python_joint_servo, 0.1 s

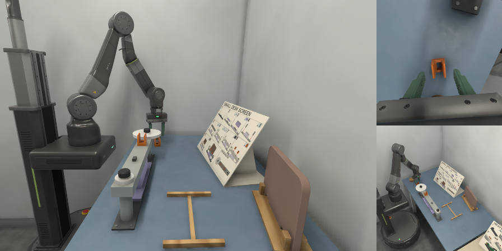R joints -31 35 113 -1 32 104, 400 125 71, 0 -1 -100, -95 -30 0, 57. Torso joints 415. Base. Camera 507 -949 405, 6 97 -25, 100 -6 3
arm.servo_j([-0.536, 0.612, 1.968, -0.009, 0.564, 1.810])
arm.gripper.move(0.057)
torso.move(0.415)
base.move(0.000, 0.000, 0.000)

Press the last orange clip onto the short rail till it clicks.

arm.servo_j([-0.532, 0.673, 1.973, -0.010, 0.499, 1.808])
